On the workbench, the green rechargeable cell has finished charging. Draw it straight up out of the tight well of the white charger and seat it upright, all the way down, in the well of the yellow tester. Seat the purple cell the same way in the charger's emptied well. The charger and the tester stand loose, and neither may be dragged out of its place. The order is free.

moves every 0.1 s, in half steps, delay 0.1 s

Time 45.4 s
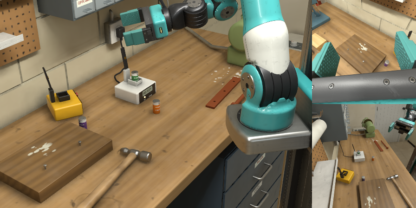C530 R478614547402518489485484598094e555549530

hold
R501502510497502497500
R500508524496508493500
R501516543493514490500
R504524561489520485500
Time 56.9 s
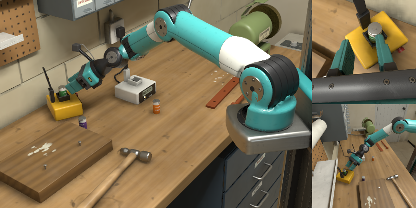C530 R424687603417556500499498600038e513615564

R526498446505470482500
R526500446505470482500
R529502449502470482500
R530506450504470480500
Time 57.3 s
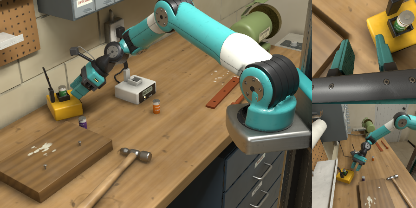C530 R429686593425565487480496598038e513608562

R532508455504470480500
R529510457502472482500
R523508468502478487500
R517508477502484490500
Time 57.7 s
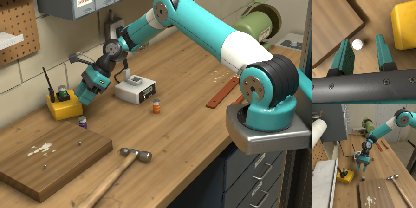C530 R436688582439575474459498591038e513604561

R510504491
R504500496
hold
R500500500
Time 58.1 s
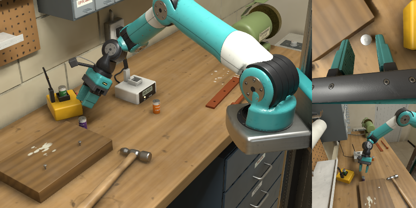C530 R439689578446579469450500587038e512603560

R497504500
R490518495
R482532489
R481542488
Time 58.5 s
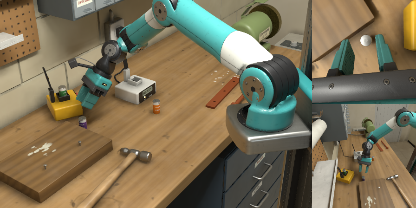C530 R438690578446579469450500587038e512604560

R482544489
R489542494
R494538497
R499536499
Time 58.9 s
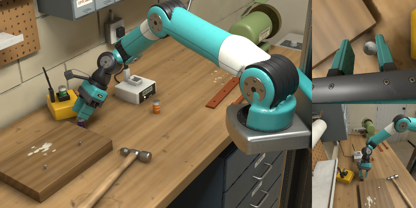C530 R434699576446579469450500587038e509612559

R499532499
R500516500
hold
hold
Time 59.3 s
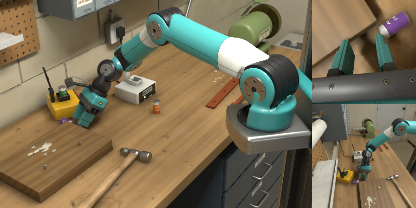C530 R434705576447579469450500587038e508617560

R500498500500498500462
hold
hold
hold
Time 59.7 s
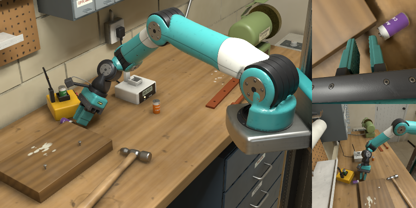C530 R434705576447579469450500586009e508617560

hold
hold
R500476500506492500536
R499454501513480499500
